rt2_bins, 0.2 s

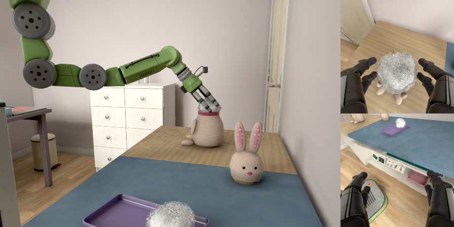R 303 -356 81, 51 64 -58, 76 -65 -5, 126, tips 18 -74 147, 18 74 147, -18 74 147, -18 -74 147. L 535 641 173, 52 37 -77, 58 -82 0, 92, tips 18 54 146, 18 -54 147, -18 -55 146, -18 54 146. Base. Camera 928 -317 334, -51 84 -19, 85 52 -1

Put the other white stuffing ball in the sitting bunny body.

0 128 128 128 128 128 128 0 128 128 128 128 128 128 128 128 128 128 128 128 127 128 133 128 128 128 69 128 128 128 128 128 128 128 128 128 128 128 128 128 128 128
